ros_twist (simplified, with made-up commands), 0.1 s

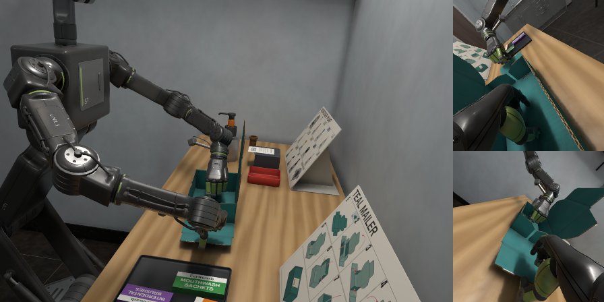R 519 -219 828, 1 28 -96, 1 96 28, 31, tips 16 15 108, 16 77 108, 6 44 74, -10 40 66, -21 39 60. L 491 44 817, -1 0 -100, -7 100 0, 30, tips 16 -15 125, 15 -77 125, 6 -43 74, -10 -41 66, -22 -40 59. Base. Camera 635 -1111 1394, -8 94 -32, 99 12 8

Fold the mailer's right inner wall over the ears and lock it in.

right_twist: {linear: {x: -0.004, y: 0.047, z: 0.068}, angular: {x: 0.00, y: 0.00, z: 0.00}}
right_gripper: {position: 0.014}
right_thumb: {thumb_x: -0.002, thumb_y: 0.009, thumb_z: -0.008}
right_index: {index_x: 0.000, index_y: 0.000, index_z: 0.000}
right_middle: {middle_x: 0.000, middle_y: 0.000, middle_z: 0.000}
right_ring: {ring_x: 0.000, ring_y: 0.000, ring_z: 0.000}
right_little: {little_x: 0.000, little_y: 0.000, little_z: 0.000}
left_twist: {linear: {x: -0.003, y: -0.001, z: 0.002}, angular: {x: 0.00, y: 0.00, z: 0.00}}
left_gripper: {position: 0.014}
left_thumb: {thumb_x: 0.000, thumb_y: 0.000, thumb_z: 0.000}
left_index: {index_x: 0.000, index_y: 0.000, index_z: 0.000}
left_middle: {middle_x: 0.000, middle_y: 0.000, middle_z: 0.000}
left_ring: {ring_x: 0.000, ring_y: 0.000, ring_z: 0.000}
left_little: {little_x: 0.000, little_y: 0.000, little_z: 0.000}
cmd_vel: {linear: {x: 0.000, y: 0.000}, angular: {z: 0.00}}
